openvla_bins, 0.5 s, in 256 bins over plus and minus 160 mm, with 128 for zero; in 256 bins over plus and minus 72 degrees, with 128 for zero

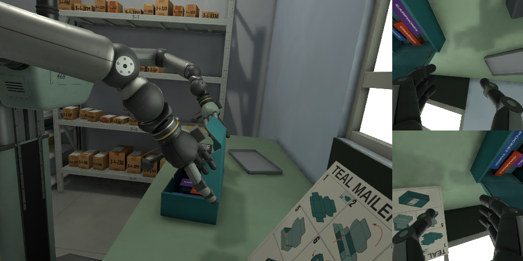R 25 117 553, 54 74 41, -12 -42 90, 87, tips 0 -54 145, 23 50 147, 0 50 147, -23 50 146. L 109 17 1002, 42 87 -24, 47 2 88, 86, tips 0 54 145, 23 -50 147, 0 -50 147, -23 -50 146. Base. Camera 1218, 7 -97 -23

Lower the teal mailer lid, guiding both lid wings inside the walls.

166 130 126 130 127 128 173 128 129 127 128 128 128 128 128 128 128 128 128 165 131 117 126 129 129 172 128 128 128 128 128 128 128 128 128 128 128 128 128 128 128
